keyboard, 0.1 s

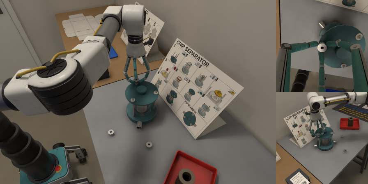R -13 531 596, 0 100 0, 14 0 -99, 26, tips 0 -19 199, 16 11 199, -18 9 199. Base. Camera 705, -1 72 70, 100 1 0

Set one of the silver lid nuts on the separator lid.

> q13 z3
